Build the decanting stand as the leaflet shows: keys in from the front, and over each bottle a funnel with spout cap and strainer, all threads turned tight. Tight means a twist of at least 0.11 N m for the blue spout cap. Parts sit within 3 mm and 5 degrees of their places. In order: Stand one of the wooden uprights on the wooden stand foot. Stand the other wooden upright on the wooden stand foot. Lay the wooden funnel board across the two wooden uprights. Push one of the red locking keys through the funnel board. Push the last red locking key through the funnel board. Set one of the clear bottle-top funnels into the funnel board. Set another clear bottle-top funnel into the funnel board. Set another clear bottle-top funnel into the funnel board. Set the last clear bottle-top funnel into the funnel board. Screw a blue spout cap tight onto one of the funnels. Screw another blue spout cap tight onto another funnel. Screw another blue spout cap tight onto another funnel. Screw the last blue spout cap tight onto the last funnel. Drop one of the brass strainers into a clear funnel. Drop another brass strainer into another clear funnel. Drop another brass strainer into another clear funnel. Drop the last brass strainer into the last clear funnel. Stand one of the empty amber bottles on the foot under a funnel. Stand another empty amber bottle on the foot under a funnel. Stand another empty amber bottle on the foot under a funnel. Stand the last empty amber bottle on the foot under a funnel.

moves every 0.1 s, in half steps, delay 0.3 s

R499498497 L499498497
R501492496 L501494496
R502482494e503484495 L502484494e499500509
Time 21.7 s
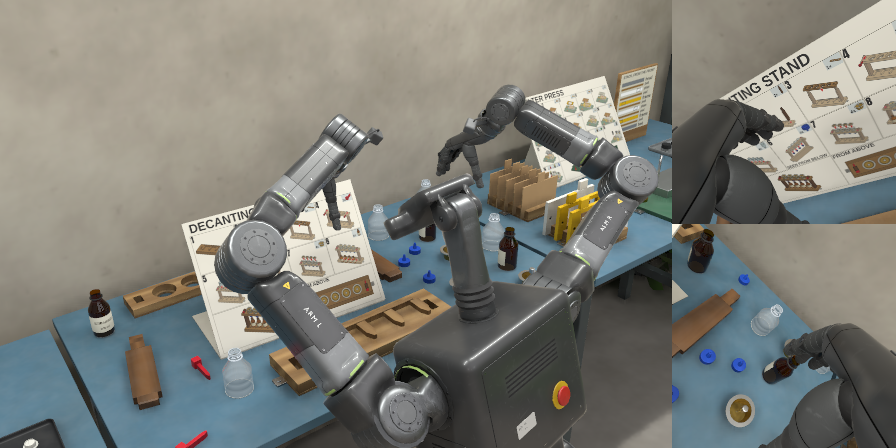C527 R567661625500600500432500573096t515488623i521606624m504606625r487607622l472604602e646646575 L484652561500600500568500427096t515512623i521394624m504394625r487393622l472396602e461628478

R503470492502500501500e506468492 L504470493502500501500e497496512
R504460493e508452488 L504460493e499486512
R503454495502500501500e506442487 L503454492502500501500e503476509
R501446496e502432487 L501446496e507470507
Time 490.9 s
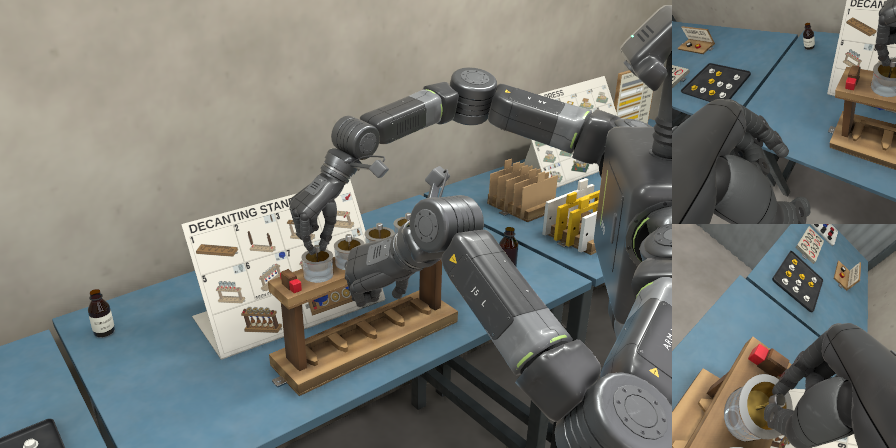C527 R483656536497600499417497444002t516534624i516556625m506546562r490543556l478541551e566603598 L510639469508590542598500480026t515482624i515425626m506457574r490459566l478461559e568630384

Rt501498500i500502500
Rt500494500i499508500m500500502r500499501l500499501
R502498502t500494500i499508500m500497504r500498504l500499504
Rt499497500m500499504r500499503l500499503
Rm500499507r500499507l501499506
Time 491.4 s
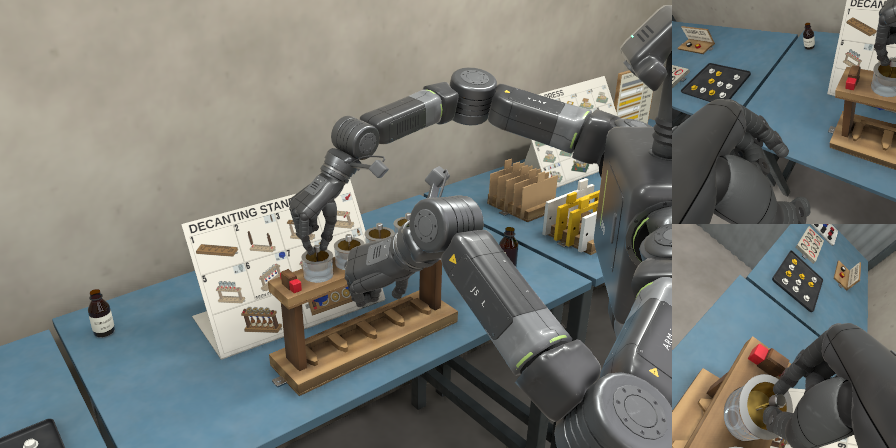C527 R483656536497600499417497444006t516531624i516559625m506546562r490543556l478541551e566603598 L510639469509590542598500480026t515482624i515425626m506457574r490459566l478461559e568630384

R502494502i500501500m500500505
R502478502m500500503l501499504
R505462505m500500502r500500502
R520452516m500500502r500500502
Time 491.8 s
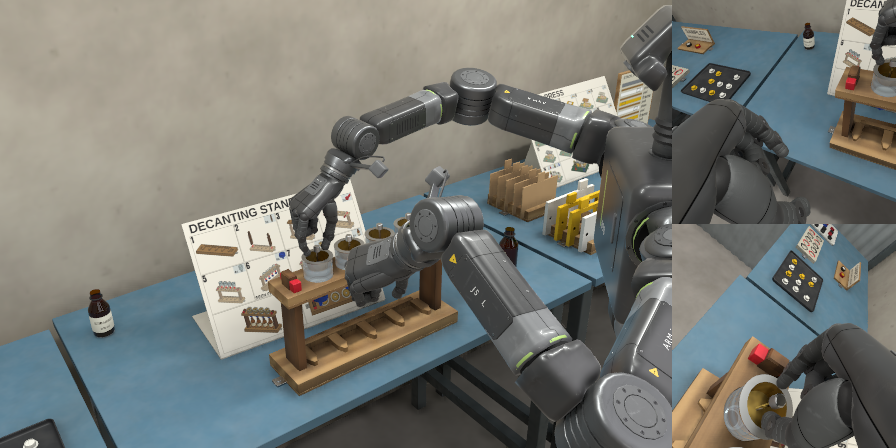C527 R483656536497600499417497444014t515527624i515567626m506544569r490541562l478539557e566603598 L510639469508590542598500480026t515482624i515425626m506457574r490459566l478461559e568630384

R537454529m500500502
R547466541m500500502
R550478545m500500502e541482549
R543488538
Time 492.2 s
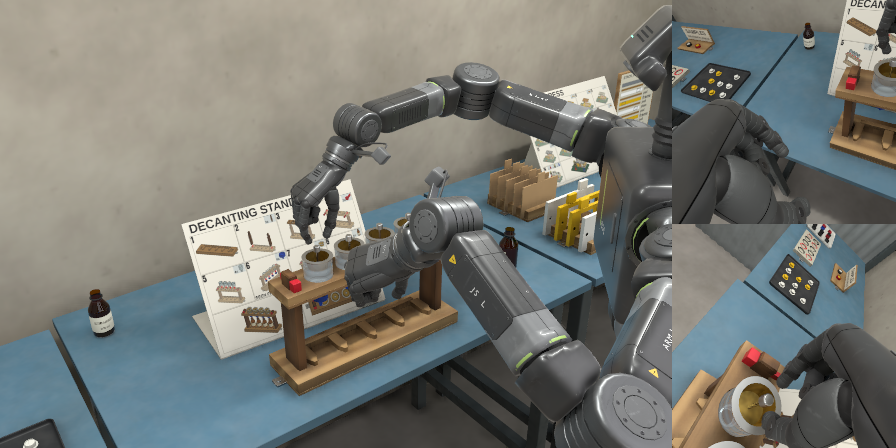C527 R485649538497600499417497444013t515527624i515567626m506543572r490540566l479539559e568600599 L510639469509590542598500480026t515482624i515425626m506457574r490459566l478461559e568630384

R532490526
R517496515
hold
hold
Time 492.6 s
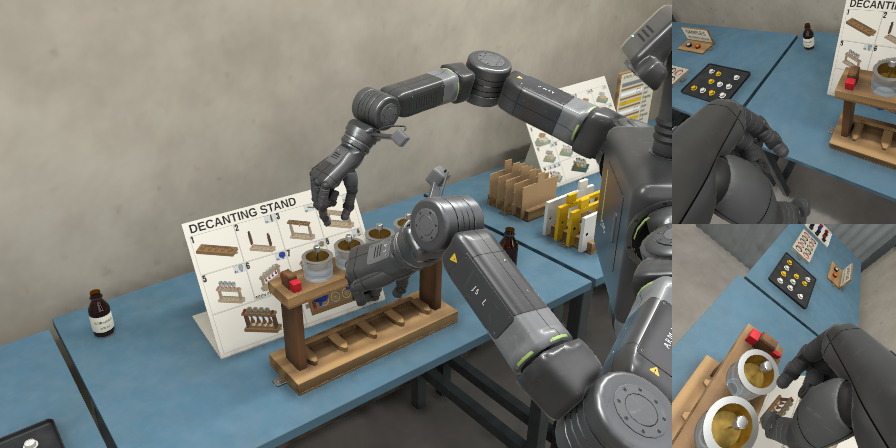C527 R494645546497600499417497444013t515527624i515567626m506543574r490540566l479539559e575597609 L510639469508590542598500480026t515482624i515425626m506457574r490459566l478461559e568630384

hold
R504498501
hold
B500501498
